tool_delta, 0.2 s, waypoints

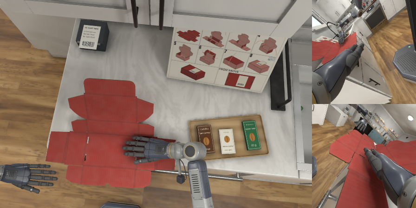R -29 1099 124, -30 95 4, -95 -30 11, 30, tips 55 104 75, 27 143 97, 4 154 102, -18 144 98, -40 122 85. L -485 1112 26, 26 96 -2, -96 27 8, 29, tips 55 -104 74, 27 -143 96, 4 -153 102, -18 -145 98, -40 -123 85. Base. Camera 1990, 0 95 30, 100 -1 0

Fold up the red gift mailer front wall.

R500499501501500499501t501500500i500499501m500499501r500500500 L532502519500502502500t500500500i500499501r500500500l500500500 B500500500
